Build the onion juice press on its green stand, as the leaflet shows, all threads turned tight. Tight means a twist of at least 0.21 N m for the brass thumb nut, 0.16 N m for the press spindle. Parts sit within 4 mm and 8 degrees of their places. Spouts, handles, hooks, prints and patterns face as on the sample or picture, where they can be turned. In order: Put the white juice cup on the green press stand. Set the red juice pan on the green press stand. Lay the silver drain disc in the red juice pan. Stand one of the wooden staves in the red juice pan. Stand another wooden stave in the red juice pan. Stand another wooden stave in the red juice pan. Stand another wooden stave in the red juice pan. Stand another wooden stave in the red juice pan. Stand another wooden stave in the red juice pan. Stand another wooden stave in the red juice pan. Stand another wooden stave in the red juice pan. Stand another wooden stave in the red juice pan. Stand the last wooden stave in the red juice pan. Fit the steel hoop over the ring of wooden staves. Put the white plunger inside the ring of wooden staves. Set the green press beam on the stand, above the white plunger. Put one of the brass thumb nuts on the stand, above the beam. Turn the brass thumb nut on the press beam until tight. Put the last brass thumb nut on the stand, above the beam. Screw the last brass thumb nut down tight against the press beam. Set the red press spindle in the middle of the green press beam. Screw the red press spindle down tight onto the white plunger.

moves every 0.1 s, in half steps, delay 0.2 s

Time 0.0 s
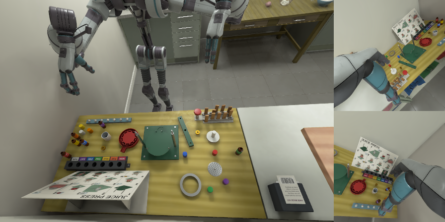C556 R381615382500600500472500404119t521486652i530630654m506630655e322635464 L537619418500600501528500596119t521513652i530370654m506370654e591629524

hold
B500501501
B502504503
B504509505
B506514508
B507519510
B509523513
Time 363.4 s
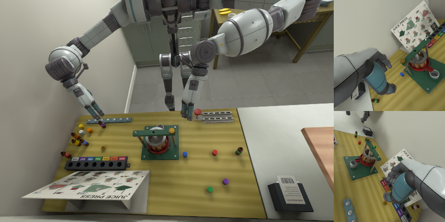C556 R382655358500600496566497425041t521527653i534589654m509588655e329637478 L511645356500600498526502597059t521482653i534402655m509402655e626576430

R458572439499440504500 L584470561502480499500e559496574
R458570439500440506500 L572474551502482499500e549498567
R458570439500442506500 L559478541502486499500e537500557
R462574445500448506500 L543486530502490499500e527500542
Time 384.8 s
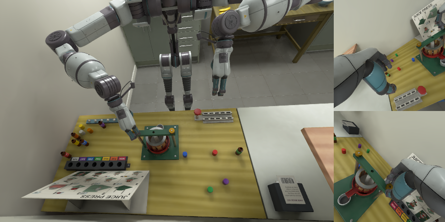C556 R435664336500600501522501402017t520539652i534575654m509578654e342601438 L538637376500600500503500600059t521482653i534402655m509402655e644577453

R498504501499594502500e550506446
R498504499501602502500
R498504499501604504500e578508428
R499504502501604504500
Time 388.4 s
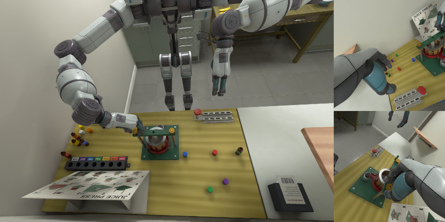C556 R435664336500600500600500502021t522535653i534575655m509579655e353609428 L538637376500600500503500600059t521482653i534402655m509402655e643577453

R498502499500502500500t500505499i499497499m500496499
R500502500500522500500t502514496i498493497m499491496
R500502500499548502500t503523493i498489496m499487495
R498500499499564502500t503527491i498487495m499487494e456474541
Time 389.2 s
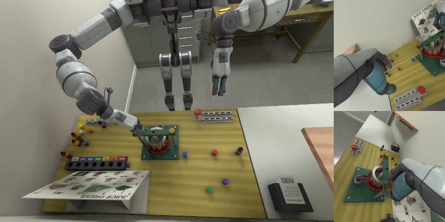C556 R435664337499600501586501448016t521539653i535572655m509578654e344604436 L538637376500600499503500600059t521482653i534402655m509402655e644577453

R498500501498564499500e488468513
R498500501500564500500
R498500501499566502500
R498500501499566502500
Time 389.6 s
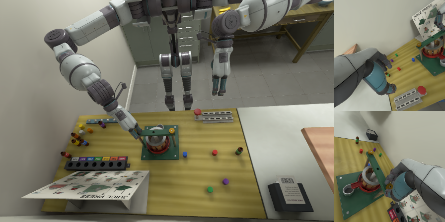C556 R435664336500600501547500412016t521539653i534572655m509578655e341598439 L538637376500600500503500600059t521482653i534402655m509402655e644577453

R498500501499572502500
R498500501499582502500e529500467
R498500501501588504500
R498500501501596504500e556502440
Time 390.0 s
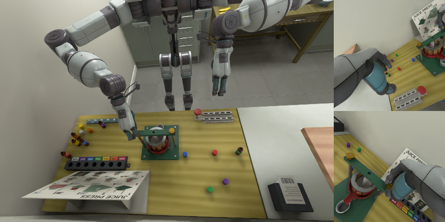C556 R435664336501600500501500400016t521539653i534573655m509578655e344599435 L538637376500600500503500600059t521482653i534402655m509402655e644577453

R498500501501602502500
R498500501501604504500e578508428
R497500503501606504500
R497500503503606505500e589486433
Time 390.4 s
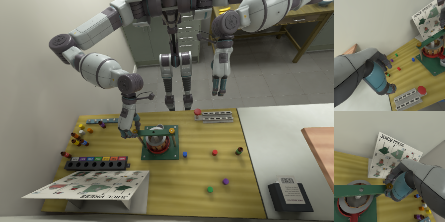C556 R435664336501600499427500431016t522539653i534573655m509578655e357601422 L538637376500600500503500600059t521482653i534402655m509402655e644577453

R497500503503598503500t502515496i498491497m499492497e585446440
R497500503503580503500t500503500i500498500m500499500e573430453
R496498505503558503500t499500500i500501500m500501500e556442467
R499498504503528503500t499500500e532460483
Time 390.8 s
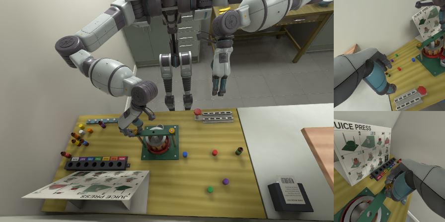C556 R435664336501600499401501485018t523537653i535573655m509577655e374593410 L538637376500600500503500600059t521482653i534402655m509402655e643577453

R499500504501498502500t499500499i499501499m500501500e509464497
R497500503502468501500m500502500e486462510
R497498503500442500500t500497499i499504500m500505500
R499498504501416498500t499493500i500511500m500507500e440474538
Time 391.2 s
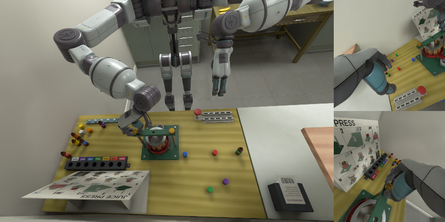C556 R435665336499600500401499488022t522535653i535575655m509579655e377584409 L538637376500600500503500600059t521482653i534402655m509402655e643577453

R499500504501400498500t499489500i499514500m500509500
R499498502501394498500t500493500i500509500m500506500
R499500502501394498500t500498500
R500500500501394498500
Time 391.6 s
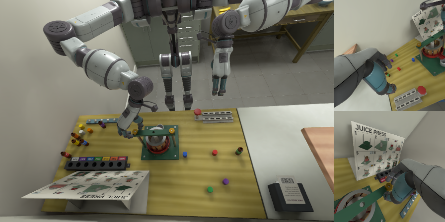C556 R435664336499600501429500429042t521526653i534589655m509588655e363581419 L538637376500600499503501600059t521482653i534402655m509402655e644577453

R499498502499398498500e424508571
R499496502499406496500t500501500
R500496500499412496500e453502551
R500500500499422496500
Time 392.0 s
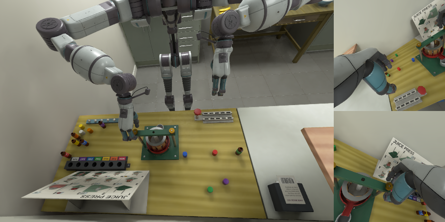C556 R435664337498600501502501400042t522527653i534589655m509589655e348582432 L537636376500600499503501600059t521482653i534402655m509402655e644577453

R501498498499432498500
R501500498499438498500
R501500498499440498500e491502508
R498498499499440498500
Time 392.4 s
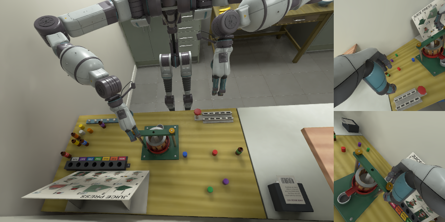C556 R435665337499600501549501413042t522527653i534589655m509589655e344583437 L537637376500600499503501600059t521482653i534402655m509402655e644577453

R500496500499440498500i499498500e498532499
R502498501501440496500i500497499m500499500e499562496
R503498505501436498500t500503500i501497499m500495500e507584490
R499502502501430498500t500504501i500501500e519598479
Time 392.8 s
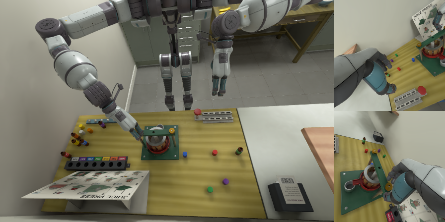C556 R435664336499600500578501437042t522527653i533590655m509589655e343589436 L537636376500600499503501600059t521482653i534402655m509402655e644577453

R499498498501426498500t500504500i500501500m500495500e532590470
R499504498502430501500t500504500m500495500
R501502498502438501500t500505500m500495500
R501496498500460500500m500495500
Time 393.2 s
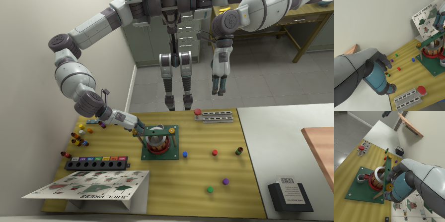C556 R435665337500600500599500484035t522531653i534590655m509582655e349606431 L537637376500600500503500600059t521482653i534402655m509402655e644577453

R500500500500484500500t500504500m500494500
Rt500504500m500494500
Rt500502499i500499500m500498499
R500502500500502500500t501509497i500495499m499495497
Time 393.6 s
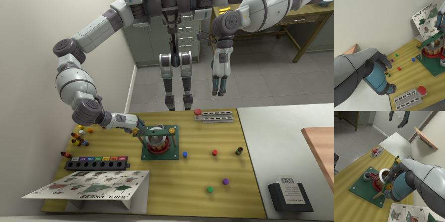C556 R435664337500600500600500502028t522536654i534590654m509578656e353607427 L538636376500600499503501600059t521482653i534402655m509402655e644577453

R500502500501522502500t502518494i499491498m499491495
R499500502499548502500t502524492i499489497m499487494
R501498502500564500500t502523493
R501498504498572499500t501522493i500496500m500487495e460468542
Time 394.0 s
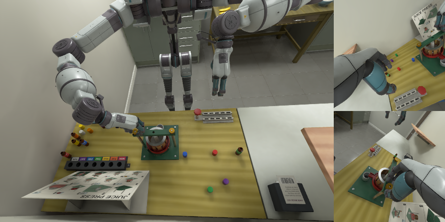C556 R434665336499600500599501485019t523539652i533581652m509577654e349606430 L537637376500600500503500600059t521482653i534402655m509402655e644577453

R503498503498574499500i500497500m500486494
R503498503498570499500t500521493i499496500m499485494
R503498503498566499500i499496499
R504498501498566499500e488498513
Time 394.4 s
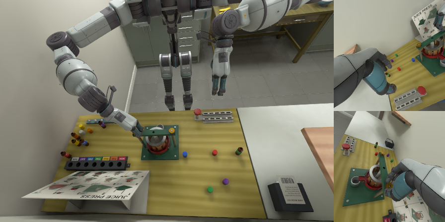C556 R434665336499600501578501437018t523541652i533580653m509578654e342601438 L537637376500600500503500600059t521482653i534402655m509402655e643577453

R504498501498566499500
R502498501498568499500t499522493i500495499m500484494
R502498499499570502500
R502498499499576502500
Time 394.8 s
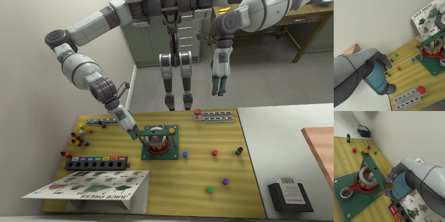C556 R435665337500600501540500408017t523541652i533580653m508577654e341600439 L537637376500600500503500600059t521482653i534402655m509402655e644577453

R502500499499582502500
R502500499499590502500e544506451
R501500498499598502500
R501500498499604504500
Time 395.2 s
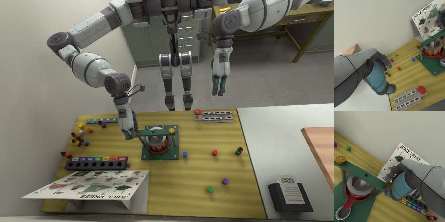C556 R435664337501600501481501402017t523541653i533579653m508577655e347602432 L538637376500600500503500600059t521482653i534402655m509402655e644577453

R499500498501606504500e583512427
R499500498501604504500e589498429
R499500498501604504500e590462431
R496500499501596504500t498511496i499497499m500492497e583434440
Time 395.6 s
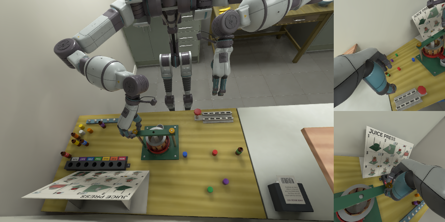C556 R436665337501600500419501442017t524541653i533579653m508576655e363604418 L538637376500600500503500600059t521482653i534402655m509402655e643577453

R496498499501580504500t500501500i500501500m500500501e568434454
R496498501501554502500t500500499m500501500
R496498501t500501500e520488489
R496500501502492501500t500501499i500501500m500501499
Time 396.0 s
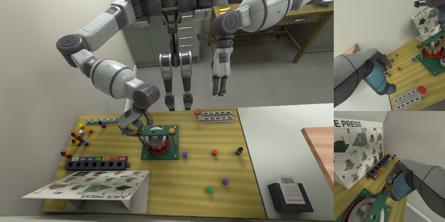C556 R435665336500600500400500498021t524538653i534580653m508577655e376594409 L538637376500600500503500600059t521482653i534402655m509402655e643577453

R498498499499462502500t500501500i500502500m500502500
R498502501500436500500t500498499i500505500m500505500
R498500501500412500500t499491500i500510501m500510500e433474542
R499498502501400498500t497489500i500509501
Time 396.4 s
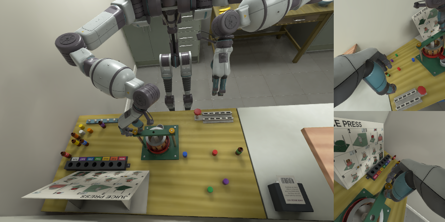C556 R435665336500600500404500473025t524536653i534583653m508580655e372591411 L538637376500600500503500600059t521482653i534402655m509402655e643577453

R499498502499396498500m501506500e416482564
R499498502499394498500t499498500i500501501
R499498502499394498500e417494573
R501500504499398496500i500498500
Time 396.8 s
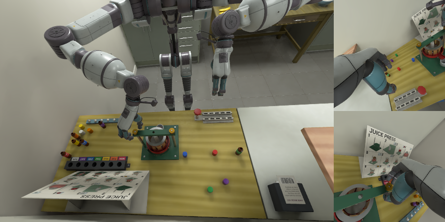C556 R435664336499600501447500415044t522526653i534592654m509589655e356587423 L537636376500600499503501600059t521482653i534402655m509402655e644577453

R499498502499404496500i500498500e442500562
R500496500499412496500i500498500
R501496498499422496500
R500502500499432498500
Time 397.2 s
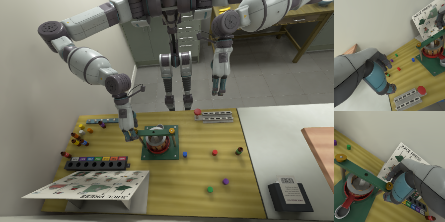C556 R435664337499600501521501402042t522527653i534589655m509589655e345587435 L537636376500600499503501600059t521482653i534402655m509402655e644577453

R500500500499436498500e488500513
R499498498499438498500
R501498498499438496500
R502498501501440496500
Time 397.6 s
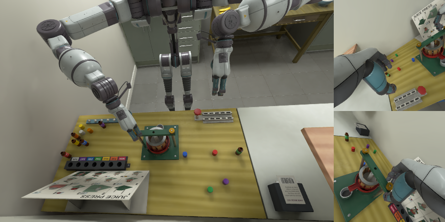C556 R435665337498600500558501419043t522527653i533591655m509589655e342587438 L537637376500600500503500600059t521482653i534402655m509402655e644577453

R503498503501438498500t500502500i501498499m500497499e510558488
R506498506501430498500t500504500i502497499m500494500e518588482
R503498505500426500500i501501500e529596473
R500500500500428500500t499504500m500495500e540576464
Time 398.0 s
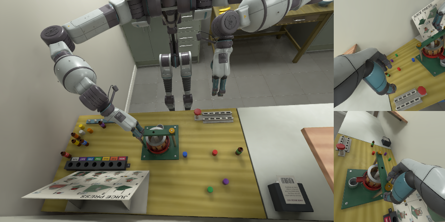C556 R435664337500600500592500460038t522529653i534591654m509585655e344598435 L537636376500600499503501600059t521482653i534402655m509402655e643577453

R499504498502432499500m500495500
R499500496502450499500t500503500m500495500
R501500498502476501500t500503500m500495500
Rt500503500m500494500
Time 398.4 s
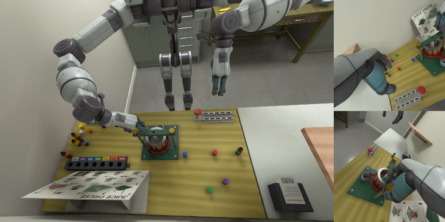C556 R435664336501600500600499498033t521533653i534592655m509580655e352609429 L537637376500600499503501600059t521482653i534402655m509402655e643577453

Rt500503500m500499500
Rt500503500
R499502502499512502500i500497499m500496498
R499502502499538502500t501511497i499492499m499490496
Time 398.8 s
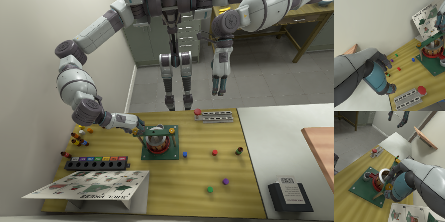C556 R435664336500600500600500501029t521536653i534592655m509578655e353609428 L538636376500600499503501600059t521482653i534402655m509402655e644577453

R499500502500558500500t502521494i499488498m499486495e459474538
R499498504498570499500t503524492i499489498m499486494
R501498504498574499500t502524492i499492498m499485494
R503500505498570499500i499495499m499482493e469472532
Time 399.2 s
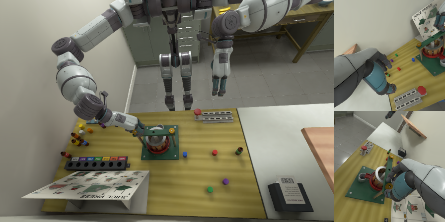C556 R434665336499600501593501465019t523540652i533581653m509577655e346605434 L537636376500600499503501600059t521482653i534402655m509402655e643577453

R503498503498566499500
R503498503498564499500e485470514
R503498503500564500500
R503498503500566500500
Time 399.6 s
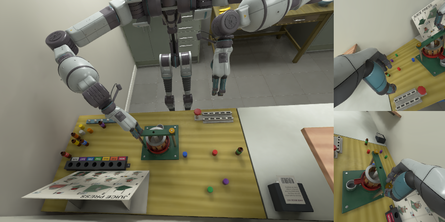C556 R435665336500600500561501420017t524540652i533580653m508576655e341600439 L537637376500600500503500600059t521482653i534402655m509402655e643577453

R503498503498566499500e506492494
R504498501498570501500t499522493i500496499
R504500501499578502500
R502500501499584502500e536504459
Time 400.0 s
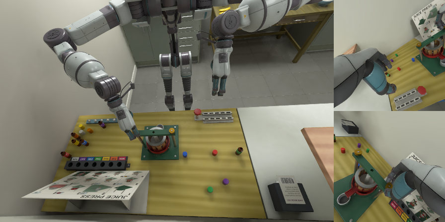C556 R435665336500600500522500402017t524540652i533580653m508576655e342598438 L537636376500600499503501600059t521482653i534402655m509402655e643577453

R502500501499592502500t497522492
R502500499499600502500e566504432
R501500498499604502500
R501500498501604504500e585510427
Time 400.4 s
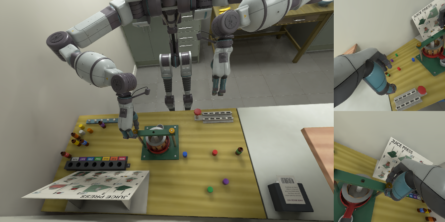C556 R435665337501600500448501415017t524540653i533580653m508575655e352599427 L538637376500600500503500600059t521482653i534402655m509402655e643577453

R501500498501604502500e590500429
R499500498501604502500t497518494i499497499m500487495e589462435
R498500499501590504500t499507498i500499500m500495498e579438445
R498498499501570504500t500501500i500501500m499500500e567436460
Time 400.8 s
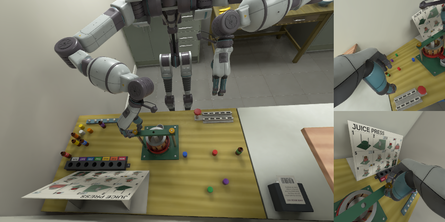C556 R435665336502600500406501465018t524540653i533580653m509575655e369598414 L538637376500600499503500600059t521482653i534402655m509402655e643577453

R496498499501542502500t501500500m500501500e540452479
R496498501499512502500i500501500m500501500e517464493
R496500501500480500500t501501499i500502500e494462505
R498500499500452500500t500500499i500503500m500503500
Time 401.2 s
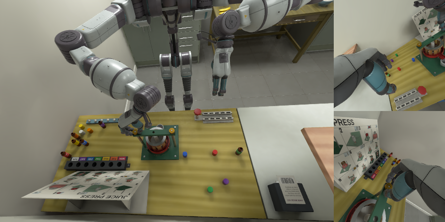C556 R435665336500600500400500497022t524537653i533581653m509577655e378587408 L538637376500600500503500600059t521482653i534402655m509402655e643577453

R498500499500426500500t499494500i500508501m500508500e450472533
R499500502501406498500t498491499i500510501m500512499
R499498504501396498500t497489500
R499500504501394498500t498495501m500504500
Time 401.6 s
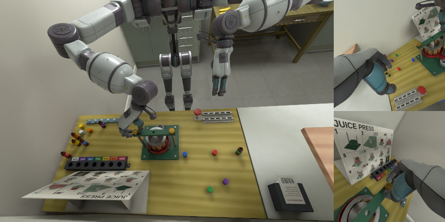C556 R435665336500600501413500450035t524531653i533589654m509584655e369581414 L538636376500600499503501600059t521482653i534402655m509402655e644577453

R499500502499394498500t499499501i500500501
R500498500499396498500t499502500e419506574
R499498502499402496500i500498501
R500496500497410495500t500501500i500498500e445502557
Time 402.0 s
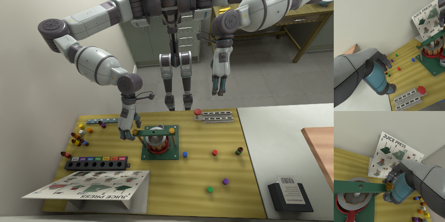C556 R435665337498600501481501402043t521527653i533592655m509588655e352582428 L537636376500600499503501600059t521482653i534402655m509402655e644577453

R500500500497420495500i500497500
R500498500499430496500
R500498500499436498500
R500498500499438498500
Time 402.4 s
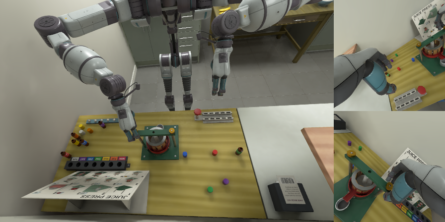C556 R435665337499600501536501407041t521527653i533589655m509588655e344582436 L537636376500600499503501600059t521482653i534402655m509402655e644577453

R499498498501440498500e497506503
R501498498501442498500
R502500501501442498500i501497499e499548496
R502500501501440498500t500503500m500497500e502578492
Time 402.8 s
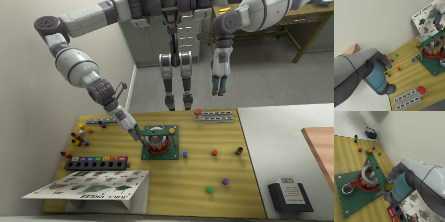C556 R435664336499600500568501427041t521528653i533590655m509588655e343584437 L537636376500600499503501600059t521482653i534402655m509402655e643577453

R498500499501434498500t500505500m500494500e513594485
R499498498501428498500t500505500i500501500e527594475
R498504499501430498500t500504500m501494500e538578465
R501504498502434501500t500504500m501494500
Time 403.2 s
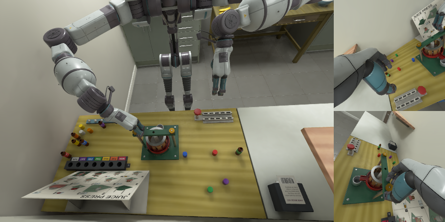C556 R435664337500600500594500467034t522532653i534588654m509583655e346601434 L537636376500600499503501600059t521482653i534402655m509402655e644577453

R501498498502450501500t500504500m500494500
R502500501502476501500t500504500m500500499
Rt500501500
Rt500509497i500496499m500494498
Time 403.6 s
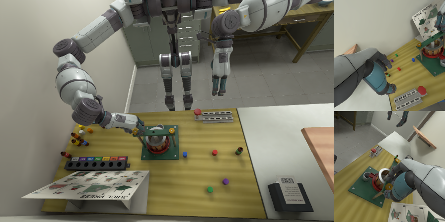C556 R435665336500600500600500502028t522536653i534589654m509578655e353608428 L538637376500600500503500600059t521482653i534402655m509402655e643577453

Rt501518495i499491499m499489497
R502500501499514502500t501511497i499495499m499491498
R502500501499538502500t502511497i500497500m499491497
R501500502500558500500t501514496i500498500m500490497
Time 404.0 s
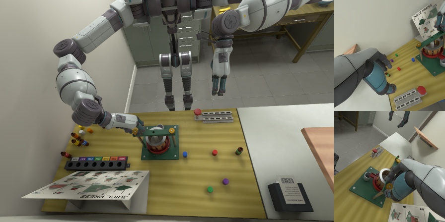C556 R435665336499600500600501494021t522538653i533582653m509578655e352607428 L537637376500600500503500600059t521482653i534402655m509402655e643577453

R499500502500568500500t501517495i500497499m500490496e458478542
R499500502498572499500t501520493i499496498m500488495
R501500502498572499500t501522493i499496499m499486494
R503500503498568499500
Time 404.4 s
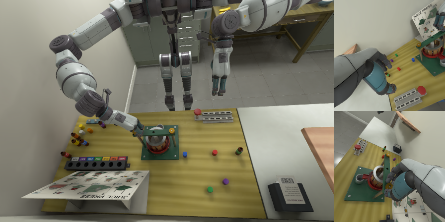C556 R434665336499600501585501447018t523540652i533580653m509578655e344604436 L537637376500600500503500600059t521482653i534402655m509402655e644577453

R504498501498566499500t500523493i500494499m499484494
R502498501498566499500
R502500501500568500500
R502500501499568502500
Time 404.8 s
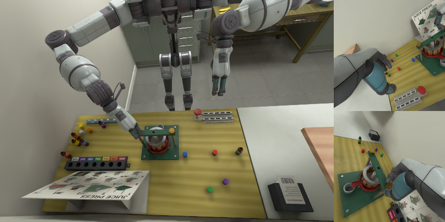C556 R435665337500600500555500416017t523541653i533579653m508578655e341600440 L537637376500600500503500600059t521482653i534402655m509402655e644577453

R502500499499574502500
R502500499499580502500
R501500498499586502500t499522492m500483493
R501500498499594502500e553506443
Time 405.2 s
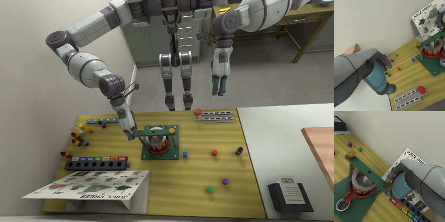C556 R435665337500600501504501400017t523541653i533579653m508578655e344602436 L537637376500600500503500600059t521482653i534402655m509402655e643577453

R501500498499602502500
R501500498501604504500e581510426
R499500498501606504500e587510428
R498500499501606504500t497522492i499496499e590480429
